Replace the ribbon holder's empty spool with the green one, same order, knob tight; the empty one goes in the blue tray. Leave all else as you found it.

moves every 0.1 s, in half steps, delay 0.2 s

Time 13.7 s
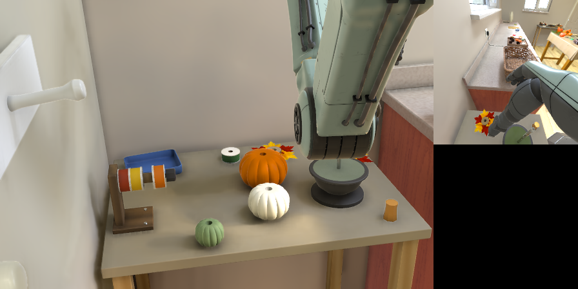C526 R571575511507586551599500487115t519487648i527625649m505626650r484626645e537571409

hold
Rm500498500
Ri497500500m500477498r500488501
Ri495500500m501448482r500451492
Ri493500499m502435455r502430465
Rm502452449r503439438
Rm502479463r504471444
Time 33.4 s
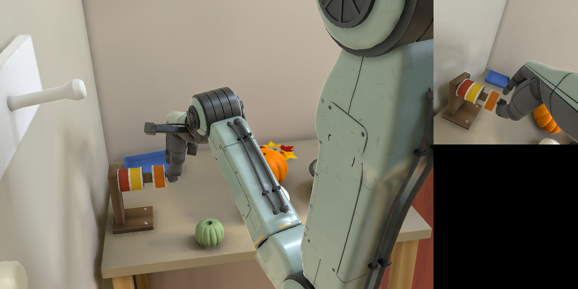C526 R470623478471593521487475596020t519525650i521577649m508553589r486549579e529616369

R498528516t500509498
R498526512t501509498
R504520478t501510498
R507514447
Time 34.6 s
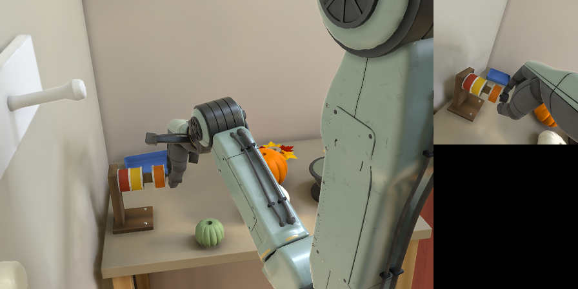C526 R471624473471593522487474596016t519532649i520582650m508553589r486549579e532617364

Ri500502500
hold
Rt500498500i499505501
R499502502497500501500
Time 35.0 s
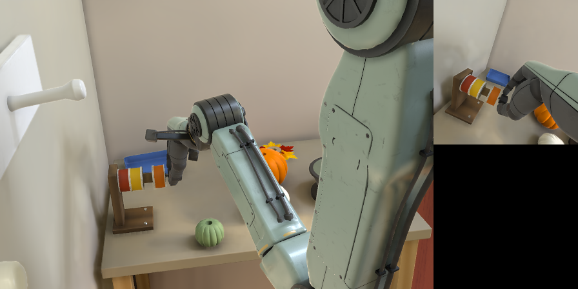C526 R471623475471593521487474596015t519532648i521578649m508553589r486549579e531617366

R499502502493500502500
R500500504486500503500
R502500507479500505500
R502502507472500506500
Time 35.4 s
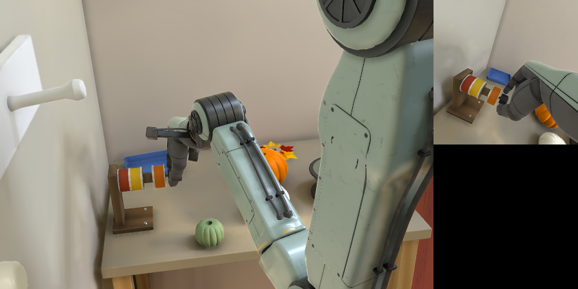C526 R470624475470594518487478597018t519530648i520582650m508553589r486549579e530617367

R502504507469500508500
R501504509469500508500
R502504507470500506500
R502502507473500505500
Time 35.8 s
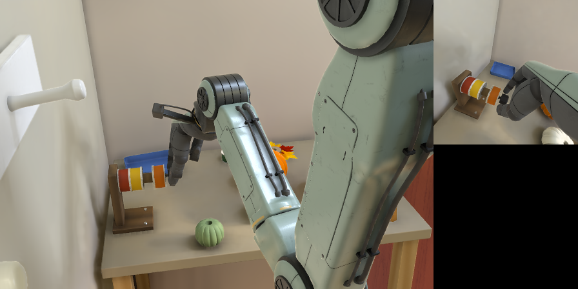C526 R471624476465594498488498599019t519530648i520582650m508553589r486549579e528615376

R502500507474500505500t500502500i500498500
R502500505481500504500t500505500i500495500
R501502503490500503500
Rt500504500i500494500
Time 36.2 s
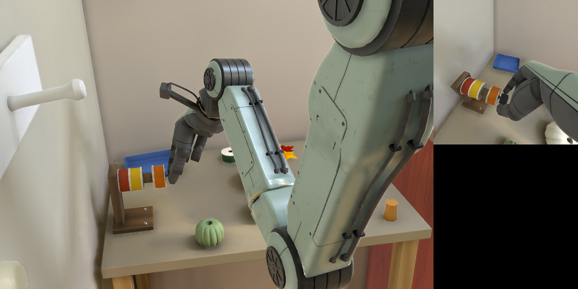C526 R471625476461590479488517598017t519531648i520581650m508553589r486549579e526612387

Rt500504500i501494500
R500498500t501500500i500498500
Rt501506498i501493497m500500499r500500499
Rt501513496i502487495m501500496r500500496
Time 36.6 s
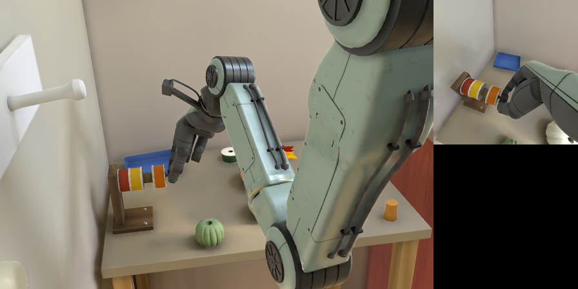C526 R471625476460589477487520597011t519534649i521576651m508553589r486549579e525611389

Rt501518495i503483494
Rm500500496r500500496
R503498499504498500500t502516496m500500496r500500497
R503498499508498501500m500500496r500500497
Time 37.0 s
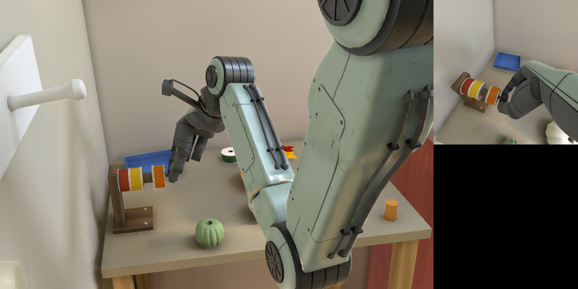C526 R471625476460589477487520597009t519536648i521575650m508553586r486549576e526611389

R505500498512500502500m500500496r500501497
R505500498515500501500m500500496r500501497
R505498498515500501500
R503500497510500502500m500500497r500501497
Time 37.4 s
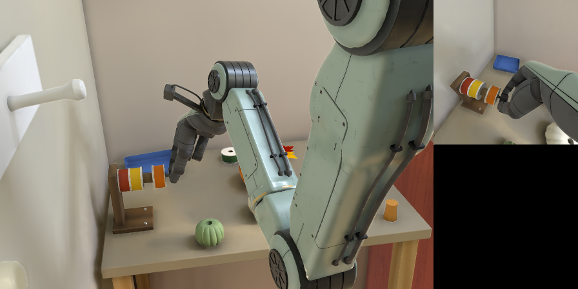C526 R472625476460590483487512598009t519536648i521575650m508553581r486549572e527612386

Rm500500497r500501497
hold
hold
R506500500
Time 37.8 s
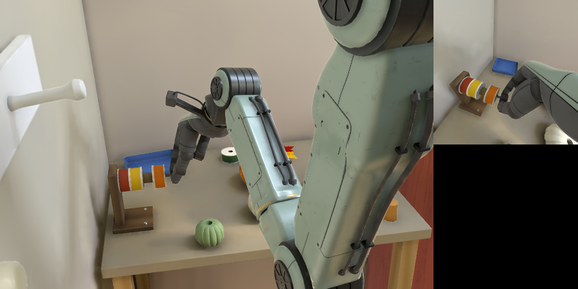C526 R472625476459591489486506599009t519536648i521575650m508553577r486551568e528614382

R512502502
R519512507502502501500
R521526512504502501500
R517546517506500500500
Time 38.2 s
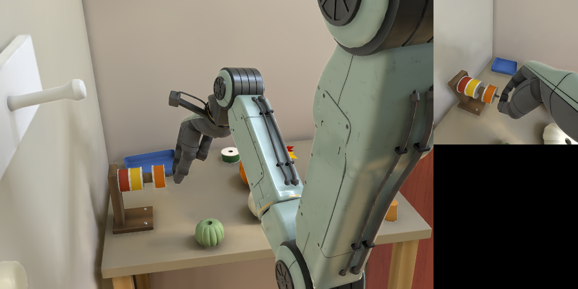C526 R474625477459590489487506599009t519536648i521575650m508553576r486551568e528614381

R511560521506500500500
R506568519506500500500
R501564515506500500500
R499552508
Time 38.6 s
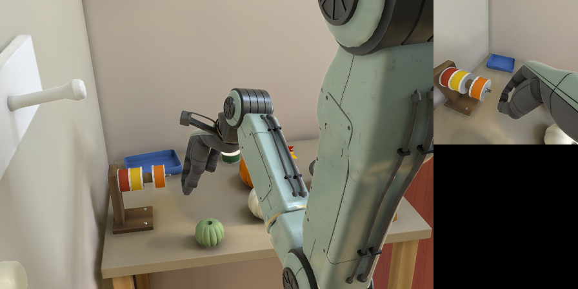C526 R477638481458591493487502599009t519536648i521575650m508553576r486551568e531615377

R499538502t502512497i501488497m500501499r500501500
R498524499t501504499i501496499m500501500
R498514499t500499500i500501500m500499500r500499500
R500506500m500499501r500499500
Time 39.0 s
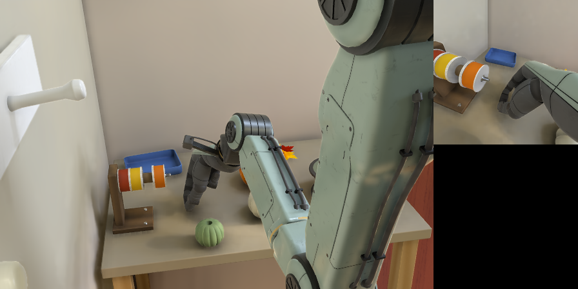C526 R477647483458591494487500599010t520536648i521576650m508554576r486551568e531616375

Rt500499500
Rt500499500i500501500
Rt500497500i500503500
Rt500495500i500504500
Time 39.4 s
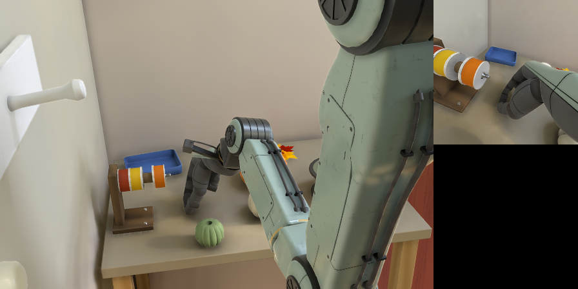C526 R477648483458591494487500599012t520534648i521577650m508553577r486550568e531616375

Rt500496500
Rt500498500i499503500m500499505r500499505
Rm500500507r500498507
Rm500501508r500498508
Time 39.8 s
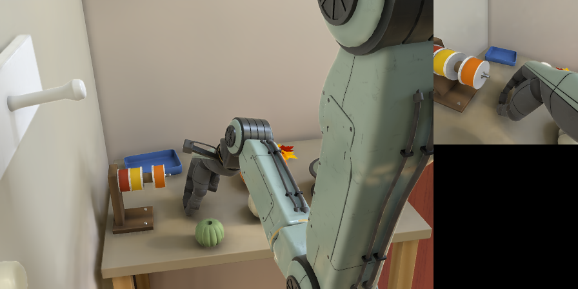C526 R477648483458591494487500599018t519530648i521581650m508553577r486550568e531616375

R500498500m500500504r500499507
R504492501m500500503
R508484501501500503500m499500503r500500503
R511472500
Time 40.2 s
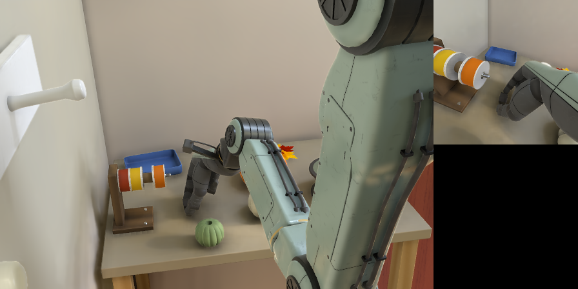C526 R477648482458591494487500599019t519529648i520583650m508552585r487548578e531616375

R511460498502498505500t500497500i499503500m500500503
R507452492506498513500t500493500i499507500
R503450486509498521500t500490500i499509500m500500502
R496450481511496528500t500490500i500509500
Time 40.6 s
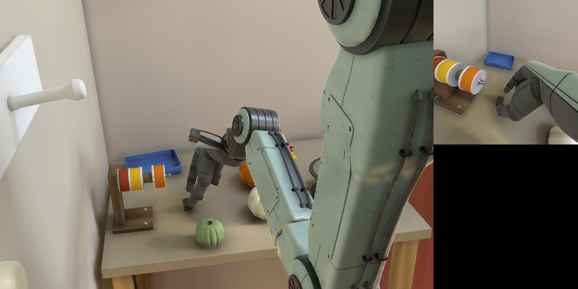C526 R479641482455589496486498599021t519528648i520585650m508552588r487548579e532616375

R491450479511496532500
R489452479513496533500
R487456478513496533500
R484466479510496530500
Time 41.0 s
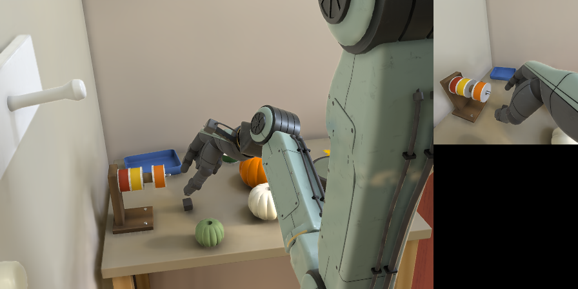C526 R477629479438578502486486598037t519518648i520594650m508552589r487548579e534617369

R480478486509498522500
R473496492507498515500
R467512496503498510500
R468520499
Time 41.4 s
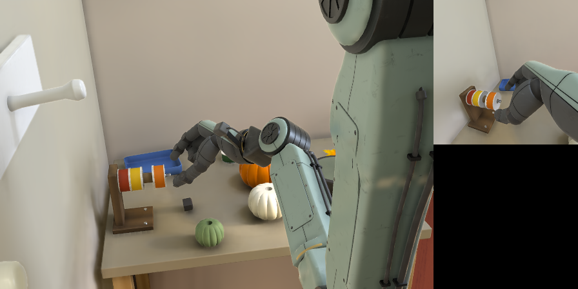C526 R473622475424565506487475596037t519517648i520595650m508552589r487548579e536618362

R472520500t500503500i500498500
R480516501t500506500i500495500
R489508500
R496504500t500504500i500495500
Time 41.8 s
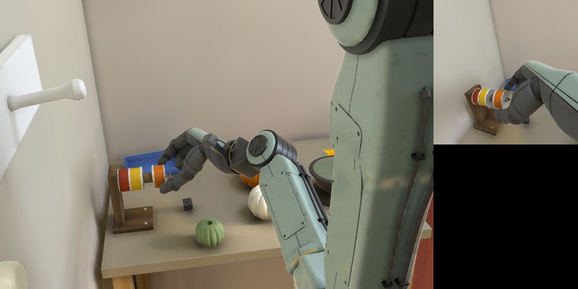C526 R466626475422562506487474596036t519518648i520594650m508552589r487548579e535618361

Rt501503500i500495500
Rt500503500i500495500
Rt500503500i500495500
Rt500502500i500497500
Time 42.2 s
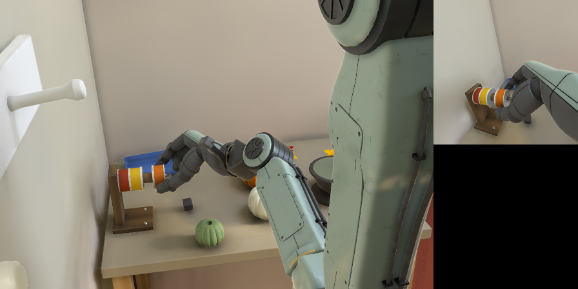C526 R465626475422562506487474596028t519523648i520588650m508552589r487548579e535618361

Rt501507499i501492498m500500497r500501498
Rt501513498i501487497m500500496r500500496
hold
R503500499t501515498i502487498m500500496r500500497
R508500501i502487498m500500496r500500497
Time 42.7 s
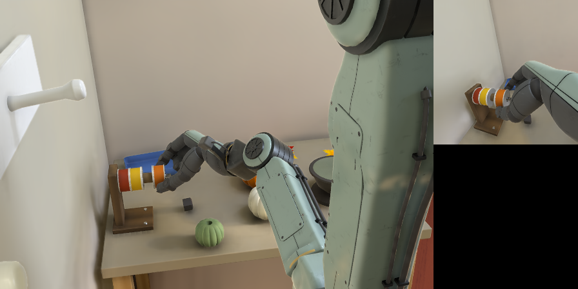C526 R465626475422562506487474596026t520524648i520586650m508552586r487548577e535618361

R516500502m500500496r500500497
R528500504t501513497m500500496r500501497
R538500506i502486497m500500496r500501497
R546500509501500496500
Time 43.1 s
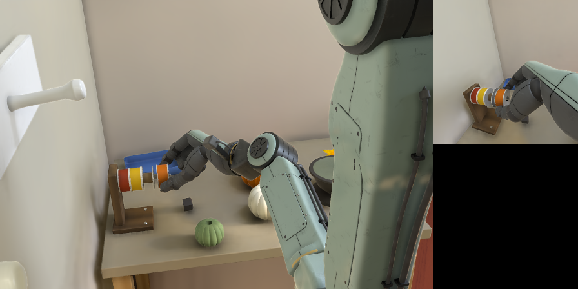C526 R468626475422562506487474596025t520525649i520586650m508552582r487548573e535618361

R545502511503498493500m500501497r500501497
R537502514506498485500
R527504519507496477500
R517504522509496471500m500501499r500501498
